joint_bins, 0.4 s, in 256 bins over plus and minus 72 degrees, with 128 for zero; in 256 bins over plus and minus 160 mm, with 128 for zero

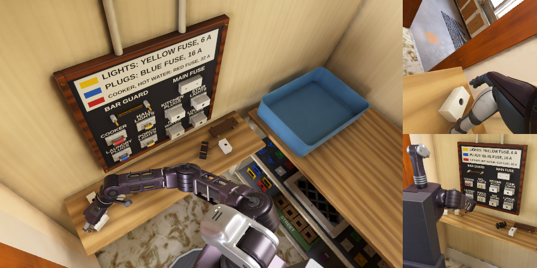R joints 54 7 -66 70 69 -58 -56, 518 121 855, 25 4 -97, -16 99 0, 81, tips 13 -11 103, 20 89 104, 5 90 105, -8 34 56, -17 33 50. Torso joints 700. Base. Camera 95 136 1906, 31 -46 -83, -76 -65 8

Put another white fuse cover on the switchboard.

125 127 128 124 128 132 124 206 128 136 128 128 122 128 128 122 128 128 128 128 128 128 128 128 128 128 128
